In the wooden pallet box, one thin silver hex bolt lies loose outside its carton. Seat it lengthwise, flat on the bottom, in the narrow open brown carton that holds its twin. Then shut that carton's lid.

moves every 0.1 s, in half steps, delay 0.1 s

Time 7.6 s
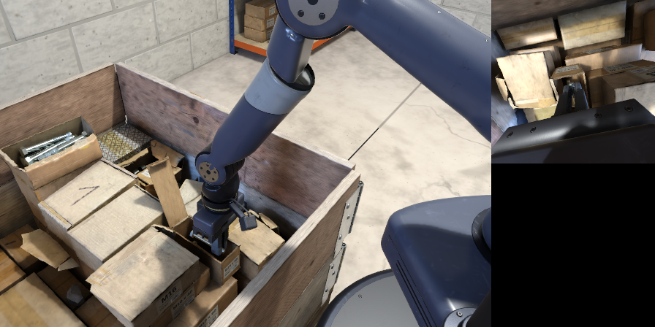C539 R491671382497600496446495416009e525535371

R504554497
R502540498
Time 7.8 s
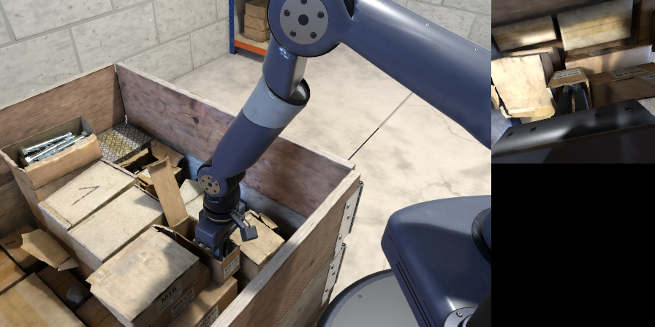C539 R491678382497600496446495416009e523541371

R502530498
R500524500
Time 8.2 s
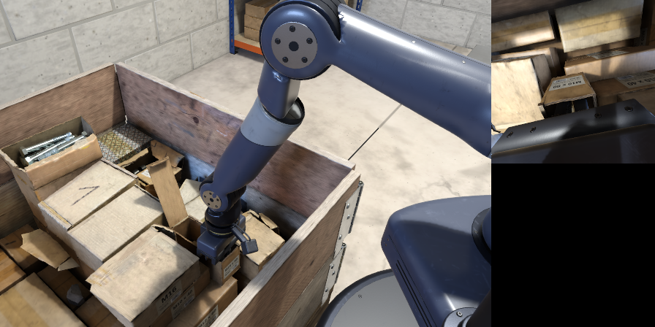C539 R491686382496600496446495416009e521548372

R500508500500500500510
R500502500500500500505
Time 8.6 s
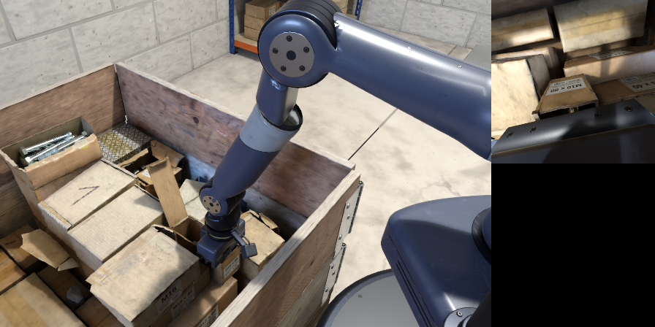C539 R491688382496600496446495416016e521550372

hold
hold
R502476500
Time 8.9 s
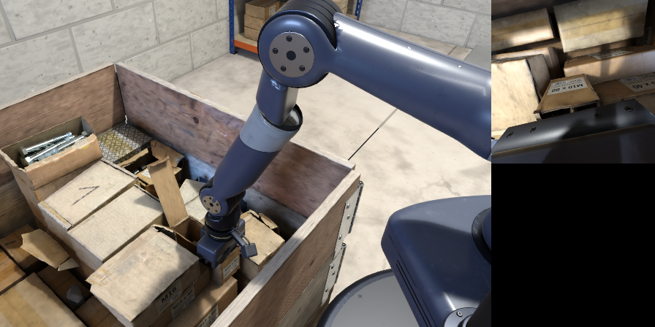C539 R491688382496600496446495416014e521550372

R500450500
R498426502
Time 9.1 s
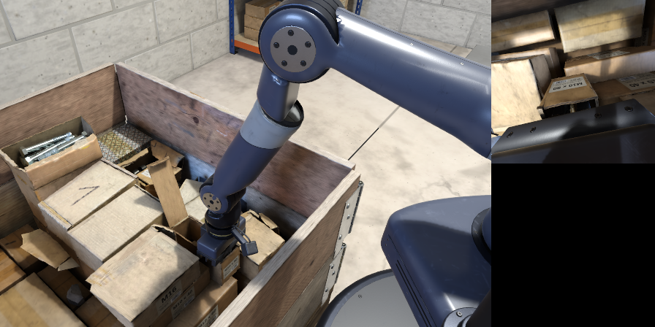C539 R491685382496600496446495416014e521548372

R498414502
R492408510502502502500
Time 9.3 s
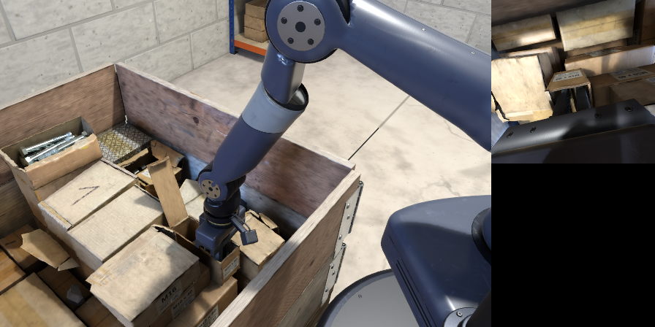C539 R491678382496600496446495416014e523541371

R482410520507506505500
R469418535512510508500
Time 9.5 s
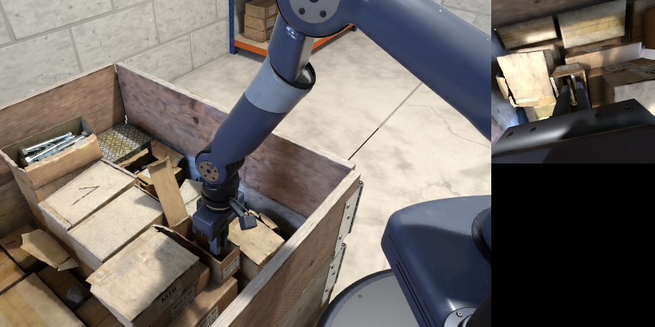C539 R490669383496600497446495416014e525533370

R460432545515512511500
R465446540515512511500
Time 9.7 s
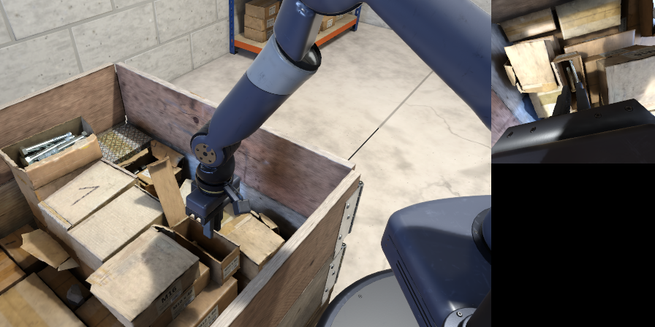C539 R485658388492600503442497419014e528527369

R477462527512510508500
R486480513
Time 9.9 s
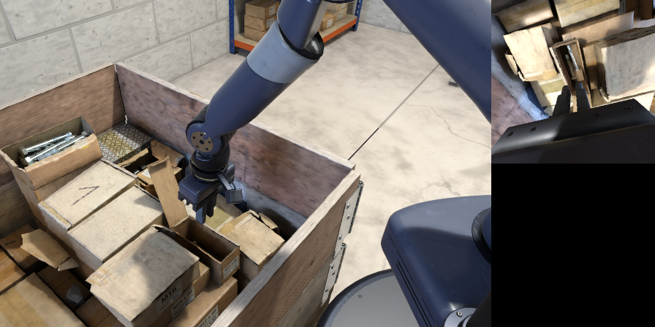C539 R482653392488599508438499421014e530523369

hold
hold
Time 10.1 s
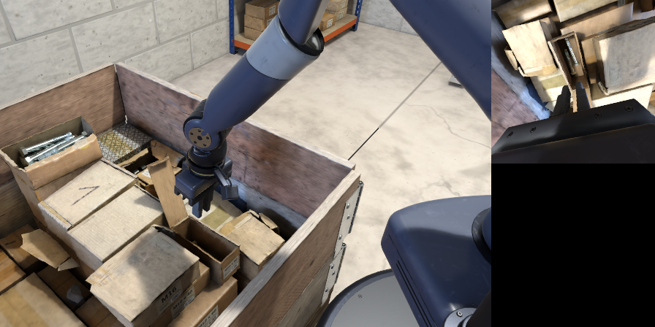C539 R481651393487599510437500422014e530522368

hold
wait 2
R489486515
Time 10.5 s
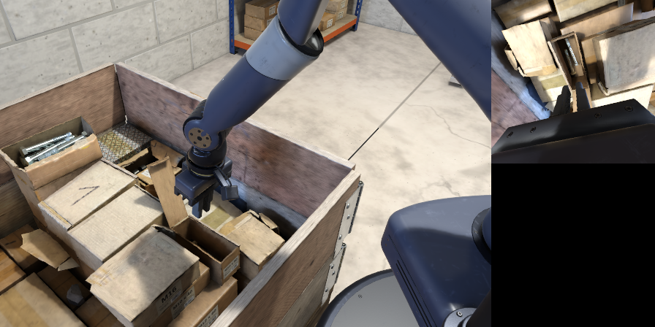C539 R481651393487599510437500422014e530522368

R474470530500502500500
R458456545
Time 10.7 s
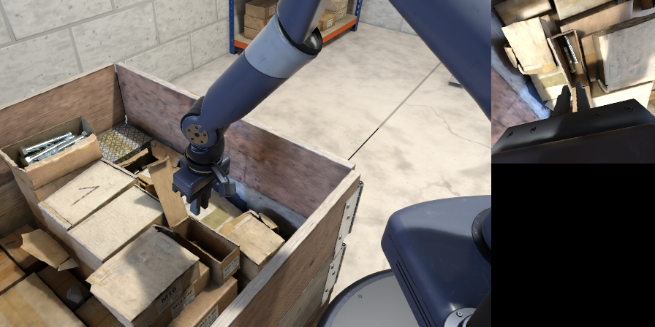C539 R479649395487599510437500422014e531522369

R448446556500502502500
R445444561500504502500
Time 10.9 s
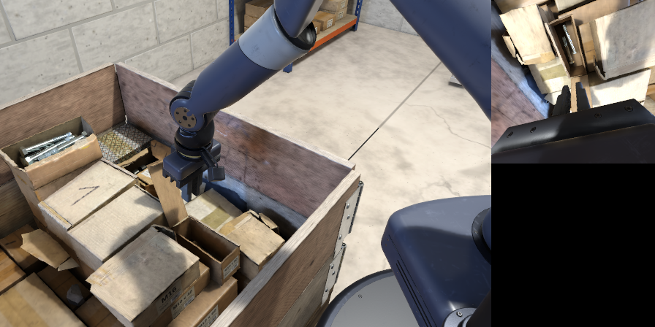C539 R475646399488599510437500423014e531522370

R443444561502504502500
R444456555
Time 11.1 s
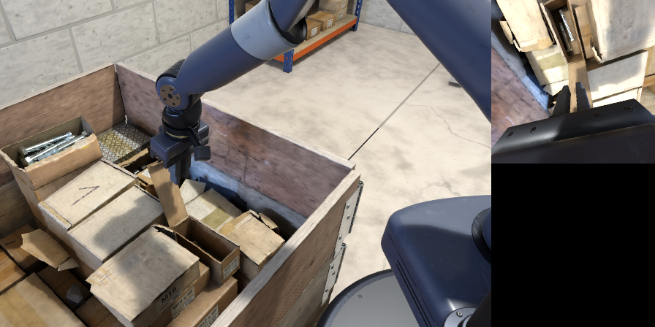C539 R469640406487599510436499423014e531523372

R446468552500502500500
R447486548500504500500
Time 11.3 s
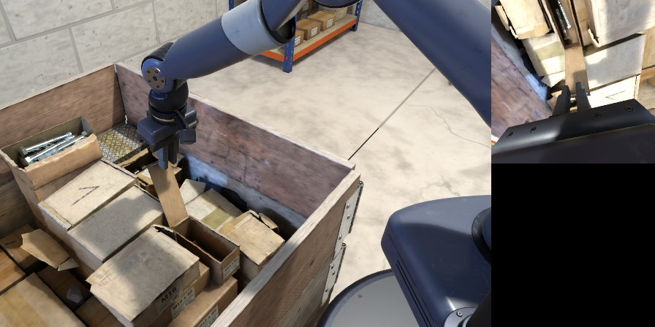C539 R463635412487599511435500424014e531526374

R452500543
R465518530
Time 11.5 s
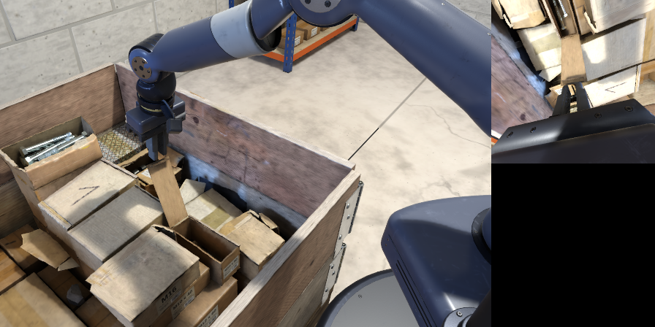C539 R455633418488599511434500425014e529532376

R481532514
R494538501
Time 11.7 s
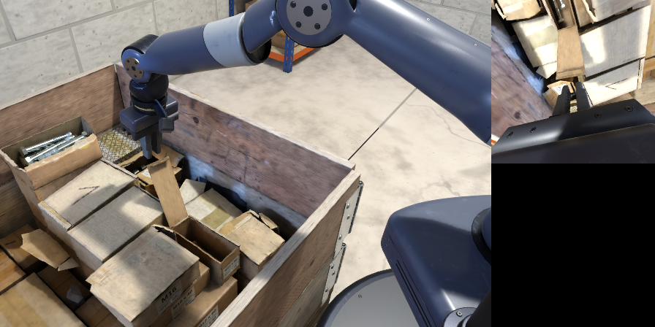C539 R452636421488599511434500425014e527539378

R508534490
R529506471
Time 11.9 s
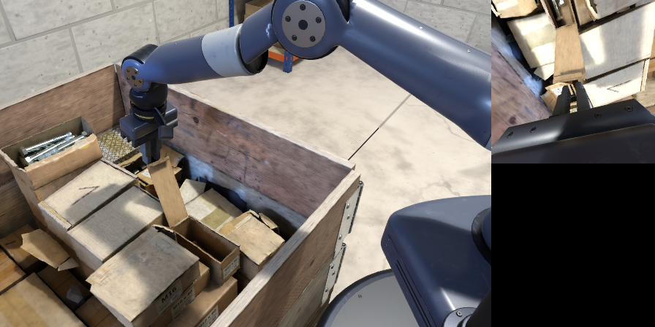C539 R452639421488599511434500425014e526544378

R549480453500500500500
R563472440497500496500
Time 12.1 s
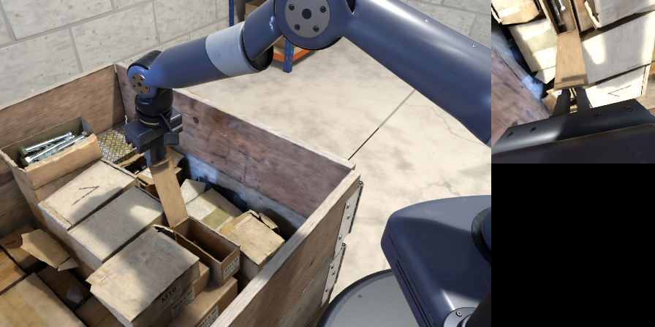C539 R456640417487599511434500425014e526540377

R571480430495500495500
R573496428495500495500
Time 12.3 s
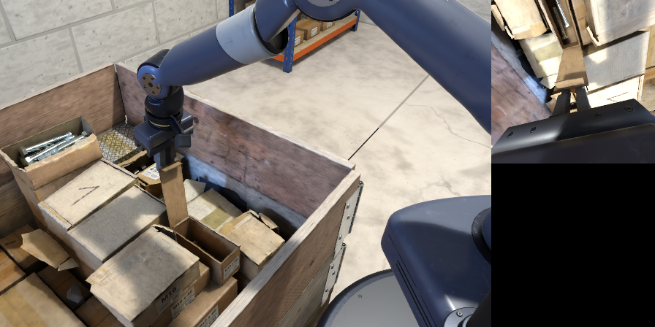C539 R461638412488599510434500425014e529530374

R572510426494500493500
R569528430492500491500
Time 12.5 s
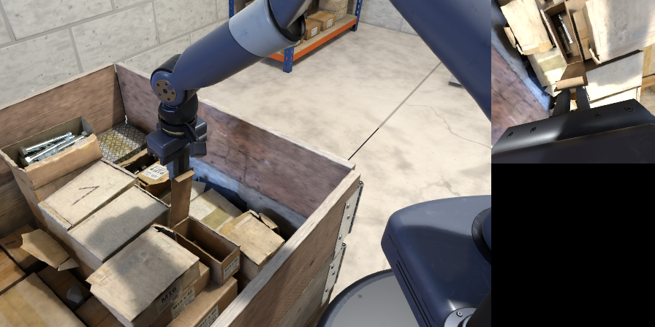C539 R471638402490599508434500425014e532522371

R566544435492500491500
R559560443492500493500
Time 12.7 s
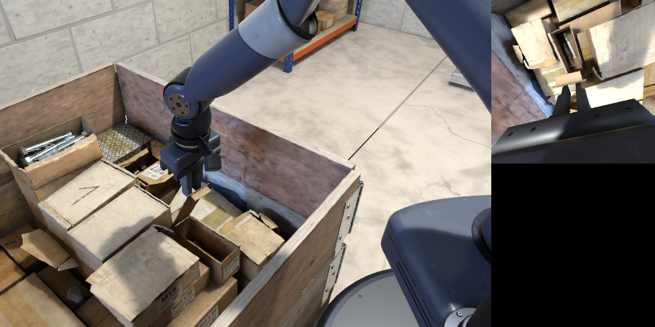C539 R476640396493600506434500425014e533519369

R549570451494500493500
R537572464494500493500
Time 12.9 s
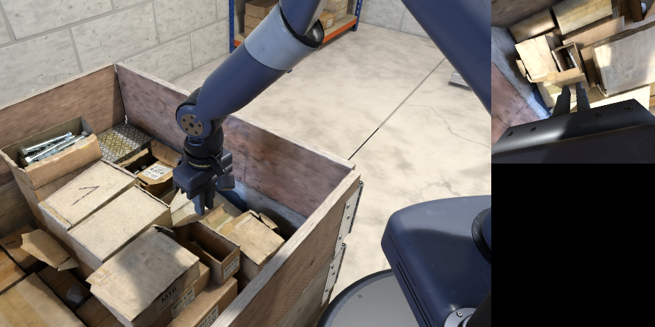C539 R484649389496600503434500425014e532519368

R526566476495500495500
R517558484
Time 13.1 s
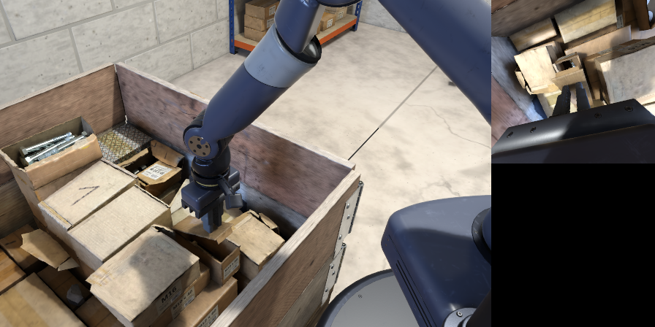C539 R488657385499600501434500425014e529524368

R510552490498500498500
R507542494
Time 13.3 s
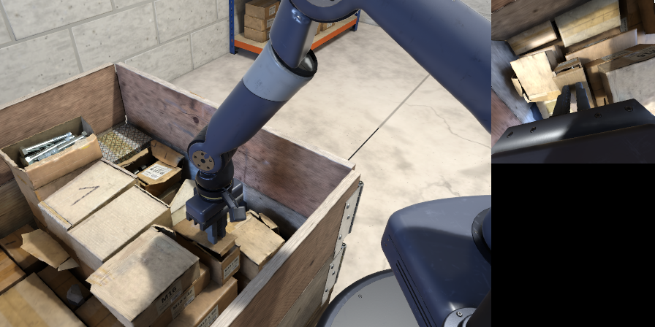C539 R490663384499600500434500425014e527528368

R504532497
R502516498
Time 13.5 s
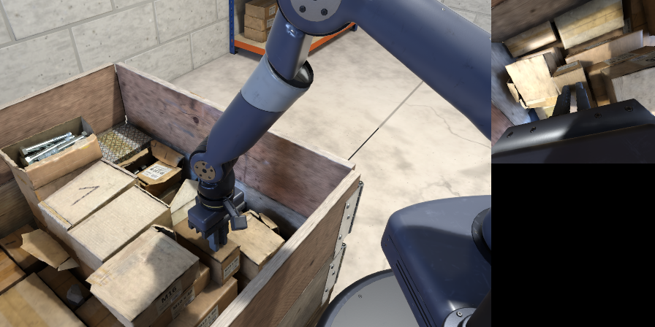C539 R490667383500600500434500425014e525532369

R500504500
hold
hold
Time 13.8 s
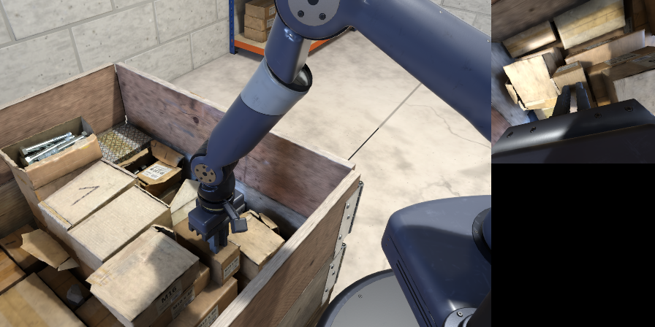C539 R490668383500600500434500425014e525533369

R500480500
R498454502500500500540
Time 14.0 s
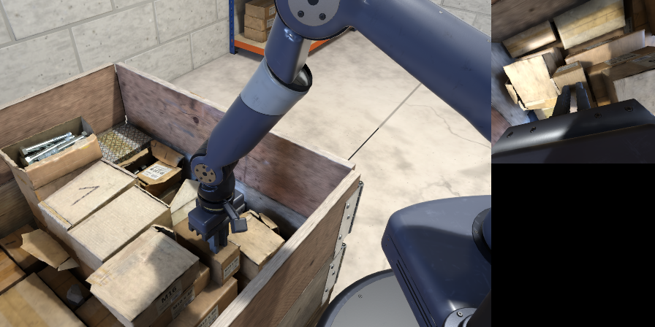C539 R490668383500600500434500425014e525533369

R489426508500500500540
R482410514500500500540
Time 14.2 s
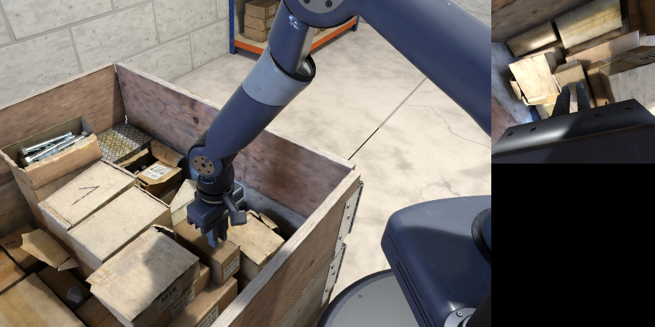C539 R490662384500600500434500425020e526530368

R477404519500500500540
R478408521500500500540
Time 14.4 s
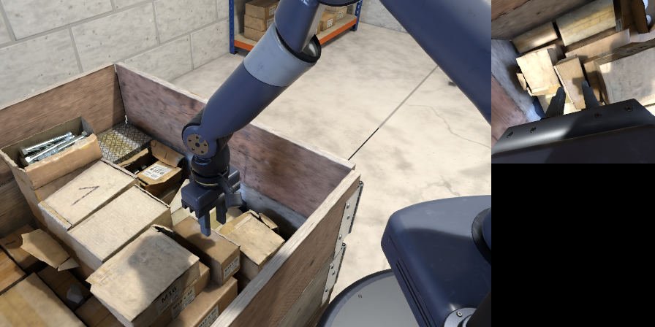C539 R487651385500600500434500425038e529523367

R483430516500500500540
R486450511500500500540
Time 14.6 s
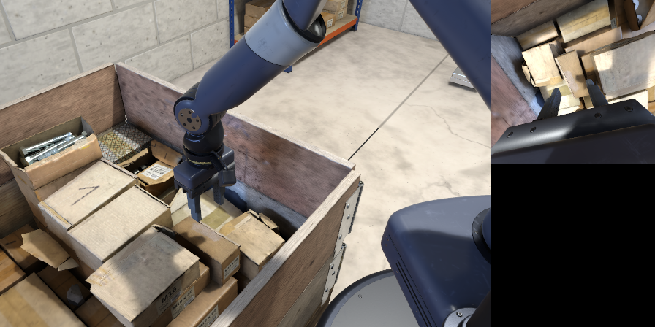C539 R485642388500600500434500425056e532518367

R495474505500500500540
R498492502500500500540
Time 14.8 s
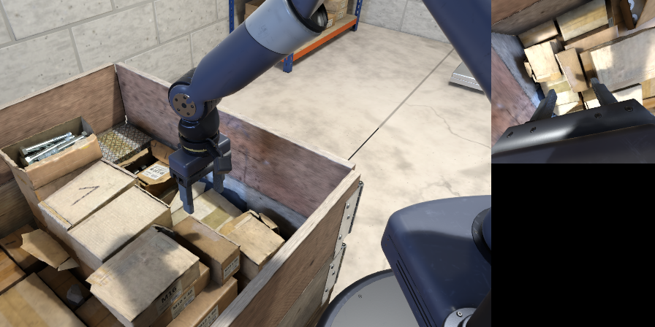C539 R483638389500600500434500425074e534515366

R500500500500500500532
R502500500
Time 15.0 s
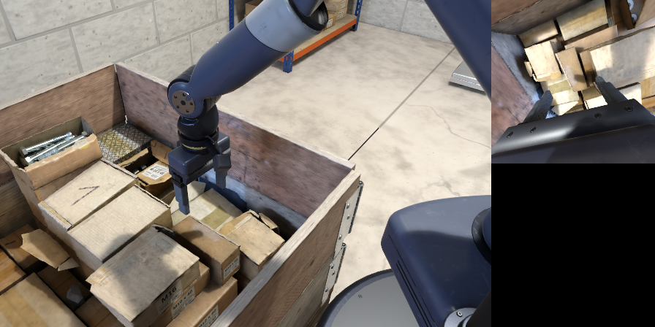C539 R483637389500600500434500425092e534515366

hold
hold
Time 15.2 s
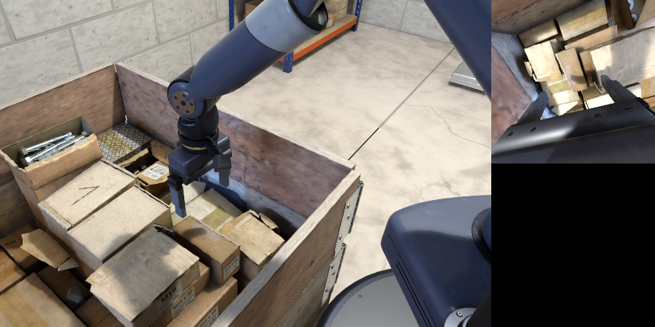C539 R483638389500600500434500425109e534515366

hold
hold
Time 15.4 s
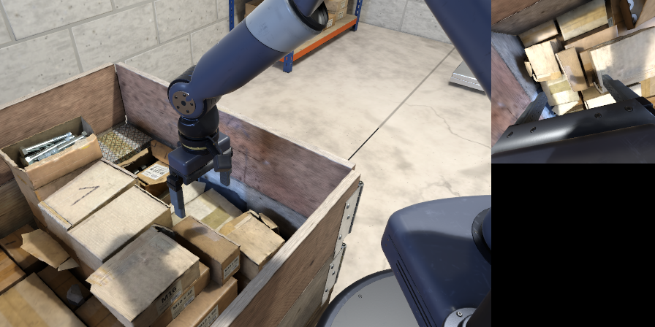C539 R483638389500600500434500425110e534515366

hold
hold
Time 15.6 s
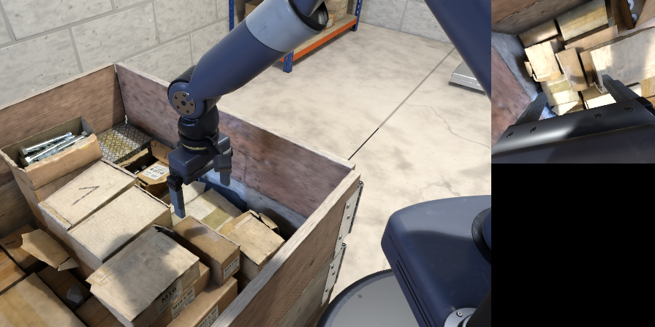C539 R483638389500600500434500425110e534515366

hold
hold
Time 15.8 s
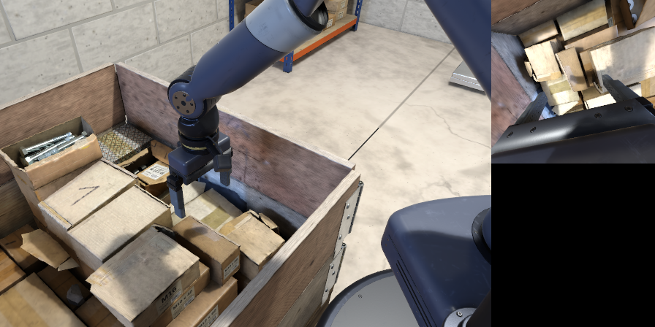C539 R483638389500600500434500425110e534515366

hold
hold
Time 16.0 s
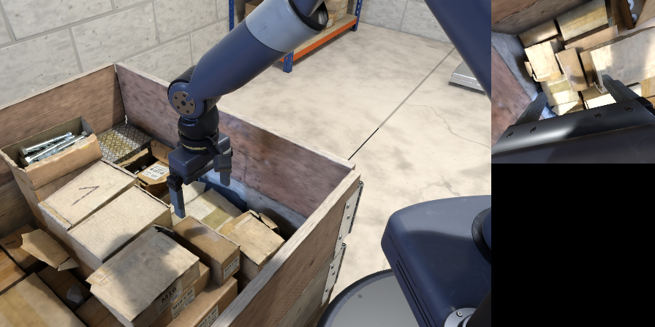C539 R483638389500600500434500425110e534515366

done
